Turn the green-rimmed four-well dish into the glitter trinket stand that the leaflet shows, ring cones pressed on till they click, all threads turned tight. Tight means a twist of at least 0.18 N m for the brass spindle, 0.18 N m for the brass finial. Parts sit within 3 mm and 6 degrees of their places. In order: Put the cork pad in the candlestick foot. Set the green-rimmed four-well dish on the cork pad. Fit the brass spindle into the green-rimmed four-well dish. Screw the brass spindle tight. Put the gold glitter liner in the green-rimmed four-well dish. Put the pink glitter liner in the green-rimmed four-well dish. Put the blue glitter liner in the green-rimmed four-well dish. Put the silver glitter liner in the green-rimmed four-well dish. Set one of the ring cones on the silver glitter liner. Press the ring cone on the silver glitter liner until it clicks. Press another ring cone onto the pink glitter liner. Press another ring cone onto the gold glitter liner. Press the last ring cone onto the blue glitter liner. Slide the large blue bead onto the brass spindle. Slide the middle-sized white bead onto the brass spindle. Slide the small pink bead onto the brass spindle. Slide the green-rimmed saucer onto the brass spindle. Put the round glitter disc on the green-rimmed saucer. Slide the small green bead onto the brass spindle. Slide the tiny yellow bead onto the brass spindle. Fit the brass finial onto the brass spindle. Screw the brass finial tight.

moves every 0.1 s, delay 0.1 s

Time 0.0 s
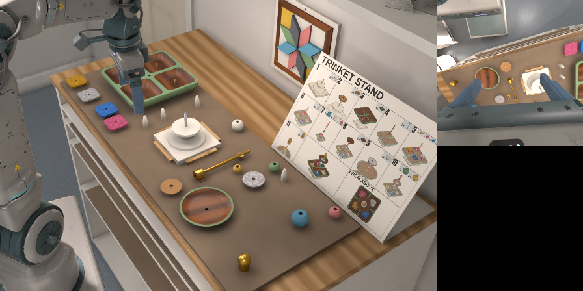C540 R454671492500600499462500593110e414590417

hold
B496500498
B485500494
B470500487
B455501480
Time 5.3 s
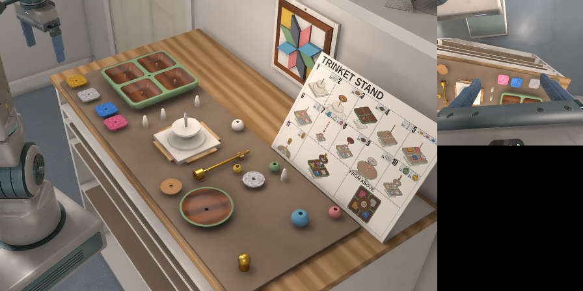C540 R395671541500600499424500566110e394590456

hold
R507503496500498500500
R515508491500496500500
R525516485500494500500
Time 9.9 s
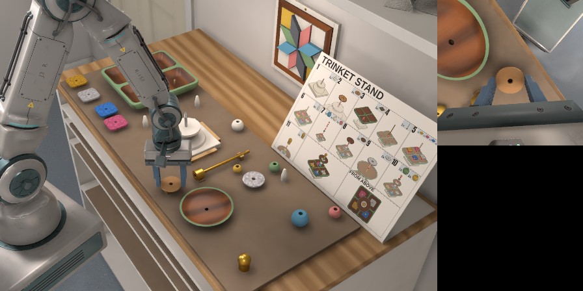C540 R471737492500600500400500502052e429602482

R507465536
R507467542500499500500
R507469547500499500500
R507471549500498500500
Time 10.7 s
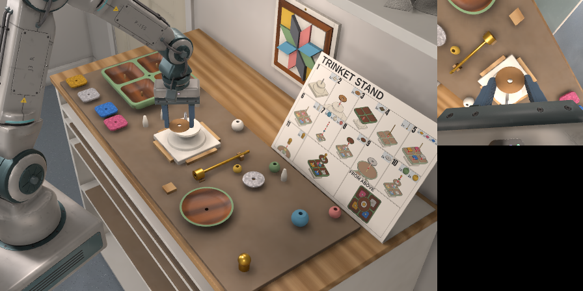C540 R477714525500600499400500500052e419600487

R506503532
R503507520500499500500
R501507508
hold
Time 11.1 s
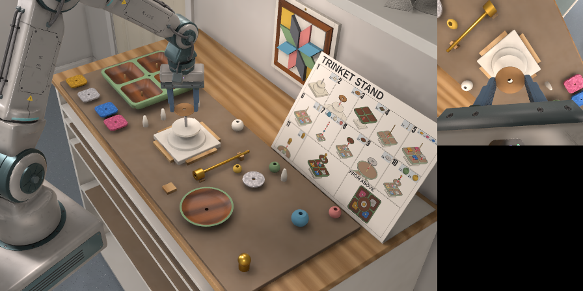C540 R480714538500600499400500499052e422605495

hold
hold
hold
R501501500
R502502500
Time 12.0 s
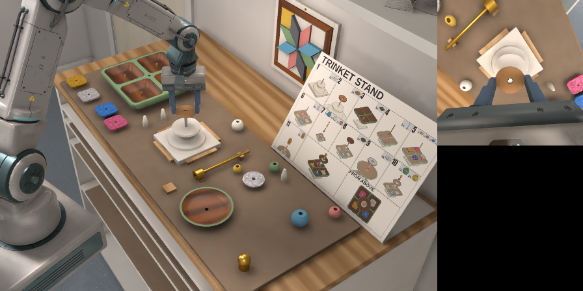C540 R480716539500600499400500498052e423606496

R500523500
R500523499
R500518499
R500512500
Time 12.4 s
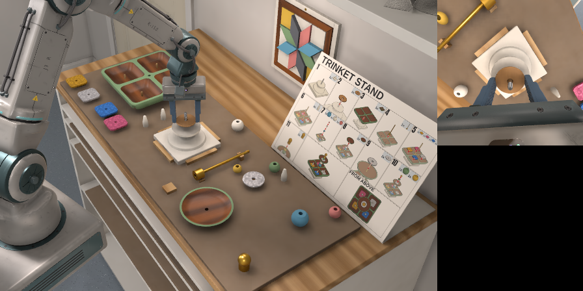C540 R480724539500600499400500498052e425609500

R500506500
hold
hold
hold
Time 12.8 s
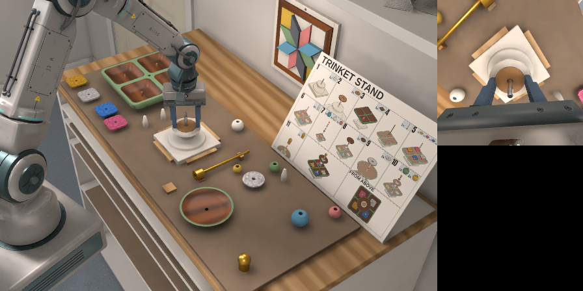C540 R480728539500600499400500498052e427611501

R500500500500500500515
hold
hold
hold
R500496500
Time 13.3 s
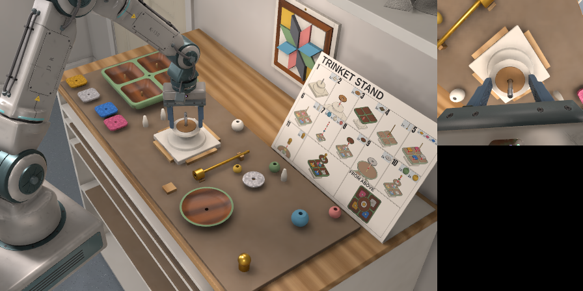C540 R480728539500600499400500498067e427611501

R500490500500501501500
R501486503500504503500e497498499
R503486507500508506500
R505489513500511508500
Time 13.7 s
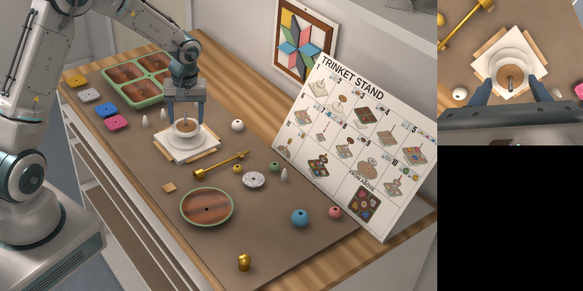C540 R480724539498600500400498502067e426610500

R506492519501514510500
R503496524502516511500
R500498527502516512500
R496500528503516512500
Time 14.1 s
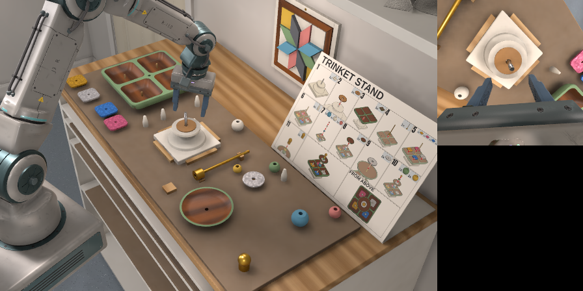C540 R482721549482598504404482523067e432615504

R494501528504516511500
R491501527504517511460
R490501527505516511460
R490501527505516511462
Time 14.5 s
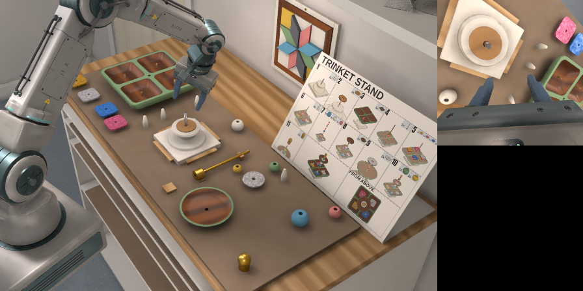C540 R480721559471595513414468540047e436619506

R492500528506516510500
R493501529507516510500
R495501529507517509500
R497502529508517509500
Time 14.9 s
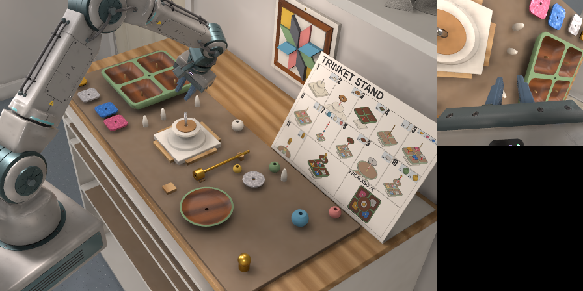C540 R477722570463588528430453554025e439623508

R499504529508516508500
R500507527508515508500e507509504
R500509523508515507500
R498509518507512505500
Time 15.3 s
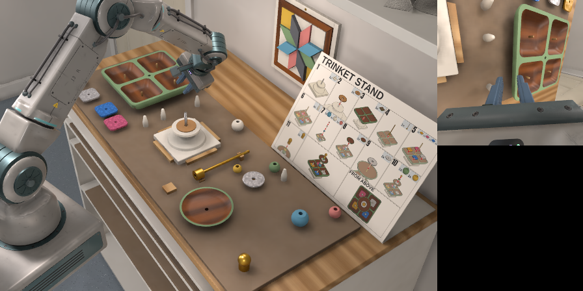C540 R476724581461580545449440562025e442626509

R497508512505509503500
R498505507503505502500
R499503503
hold
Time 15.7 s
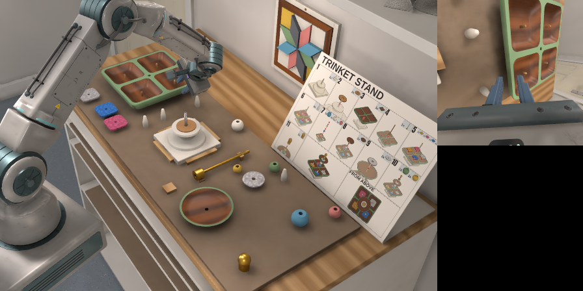C540 R476727586463575555459434563025e444628509

hold
hold
R497506504501500500500
R493513509
R490520514
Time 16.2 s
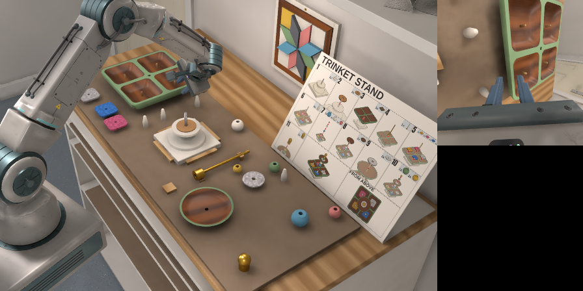C540 R475728587464575555459434563025e444628509

R488522517
R489521515
R492516512
R496510507
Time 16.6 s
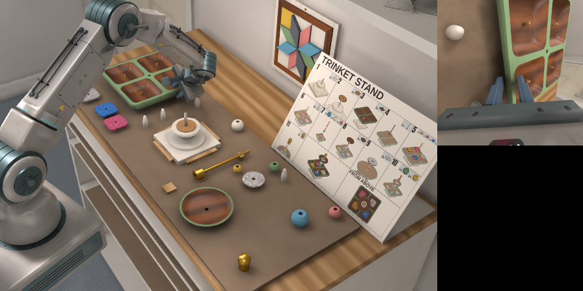C540 R471737593463575555459434563025e445634514

R497507505
R498504503
hold
hold
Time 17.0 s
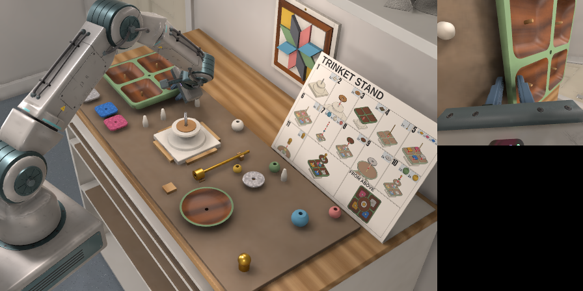C540 R470739595463575555459434563025e445637515

R500499500500501500475
hold
hold
hold
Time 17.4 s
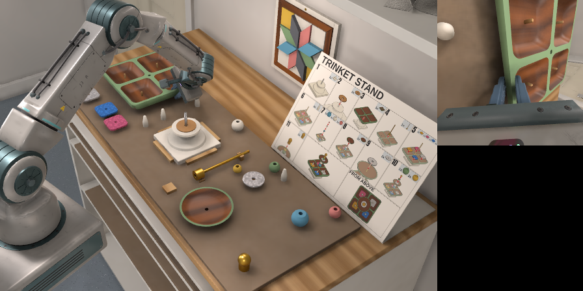C540 R470739595464575555459434563017e445636515

R499494500
R500485500
R501473496
R505464487
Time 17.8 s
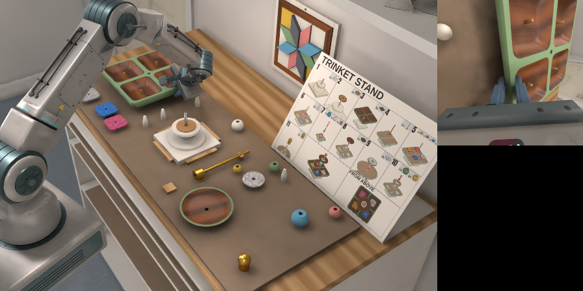C540 R470736595465576555458435564017e444635515

R511461476
R516464465
R519471458e501478476
R520476455
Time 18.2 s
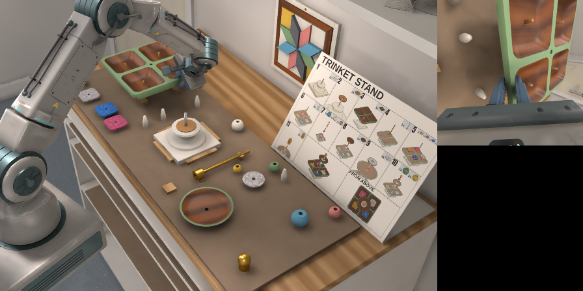C540 R474722584465576555459435564017e442625508

R521479454
R522481454
R522483453
R521484453
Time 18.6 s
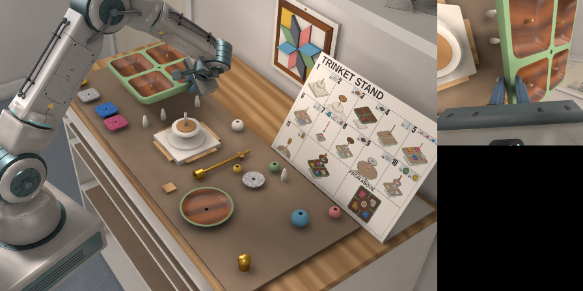C540 R482714566465576555459435563017e443618498

R522485453
R523486452
R523490451
R523494451
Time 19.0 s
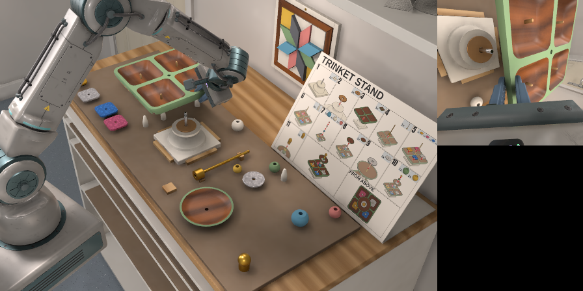C540 R491709547464576555459435563017e445614489

R522500452
R521507455e515506488
R517511463
R512512474
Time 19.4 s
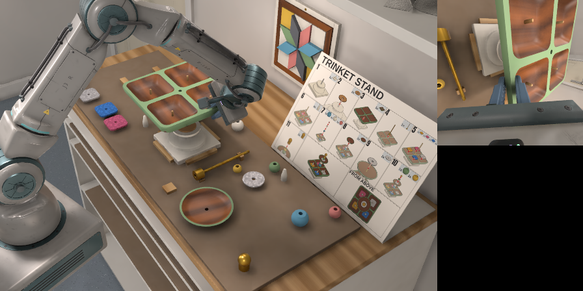C540 R499710528464576555459435563017e449614482

R506508486
R502504494
hold
hold
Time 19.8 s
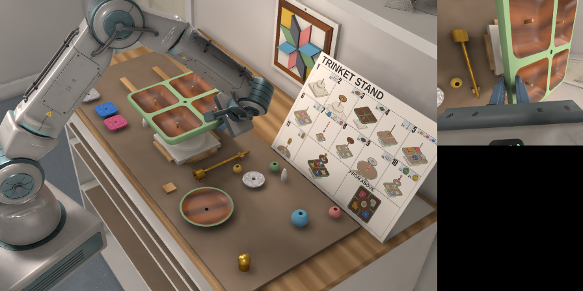C540 R502714523465576555459435564017e453616480

R500498500502500502500
hold
hold
R499499501
R499501502500499502500
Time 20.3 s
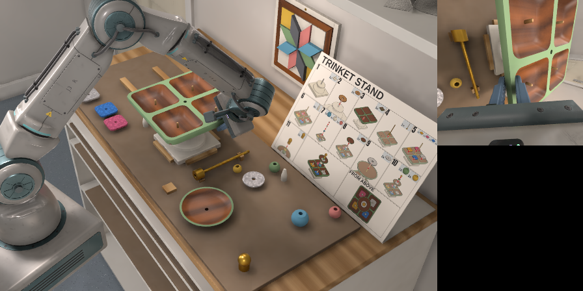C540 R502713523464575555459434563017e453616480

R499504501
R500507501
R500512500
R499516500
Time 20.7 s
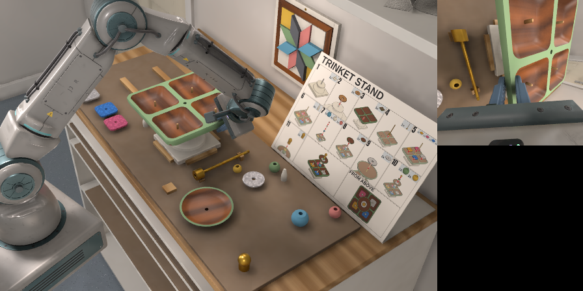C540 R502716523463576554459434563017e455618481

R499519499
R500520499
R500516499
R500511500
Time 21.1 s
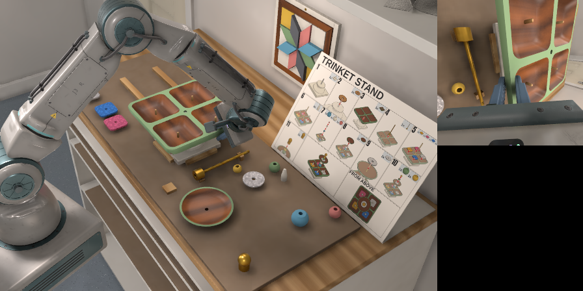C540 R501723523463576554459434563017e457620482

R499504500
hold
hold
hold
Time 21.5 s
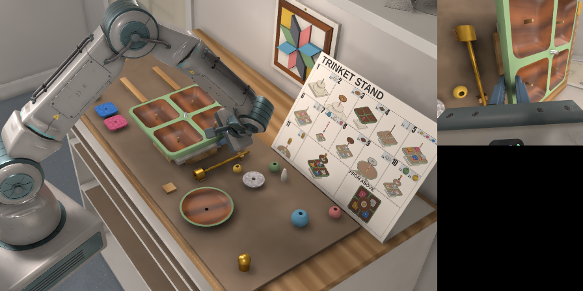C540 R501726523463576554459434563017e459622482

hold
R499498499
hold
hold
R499498500
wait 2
R499499500501500500510
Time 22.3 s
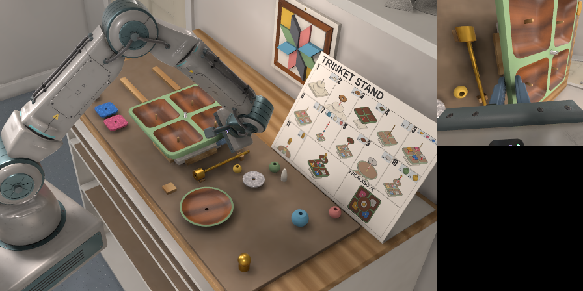C540 R501726523464576554459435564017e459622482

R499499500501500500509
hold
R500501500500500501500
R502497497
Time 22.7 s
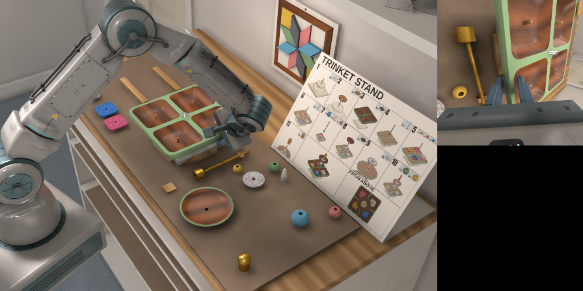C540 R501726523464576555459434563026e458621482

R505489492
R509482487499500500500
R510481485497499500500
R509483484494498500500
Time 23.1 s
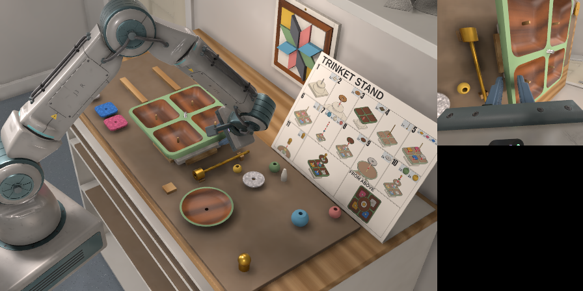C540 R503722520464576554459435564026e458620481

R509487481489497499500
R509497479486495499500
R507510480484494499500
R505521485483495499492
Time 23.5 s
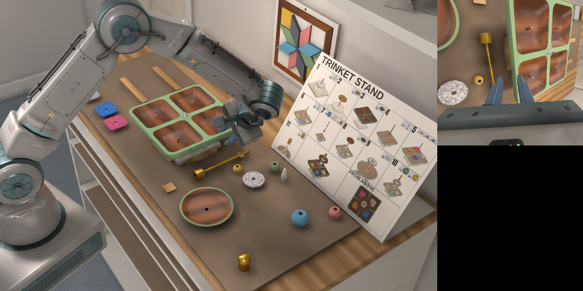C540 R506717513462582543456444570026e456619481

R500524494483495498500
R496522499485496498500
R495517502489497499500
R497510500494498500500
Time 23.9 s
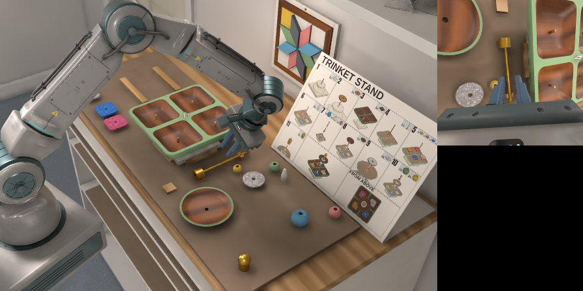C540 R507726509461590521450461577018e457624489

R499504500
hold
hold
hold
